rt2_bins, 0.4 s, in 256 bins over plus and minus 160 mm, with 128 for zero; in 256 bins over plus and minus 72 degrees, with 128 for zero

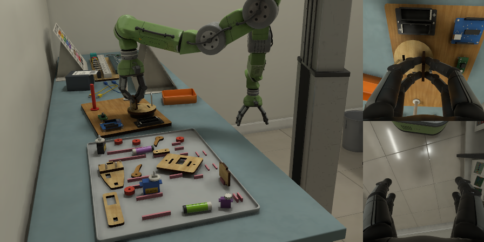R 70 -458 601, 0 0 -100, 99 13 0, 126, tips 18 -74 147, 18 74 147, -18 74 147, -18 -74 147. L 567 74 904, -2 0 -100, 89 46 -2, 0, tips 19 8 146, 18 -8 147, -18 -8 146, -18 8 146. Base. Camera 284 1371 1314, 8 -93 -36, -100 -7 -3

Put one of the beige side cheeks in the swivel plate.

0 128 128 128 128 128 128 0 128 128 128 128 128 128 128 128 128 128 128 128 128 129 123 128 128 128 255 128 128 128 128 128 128 128 128 128 128 128 128 128 128 128
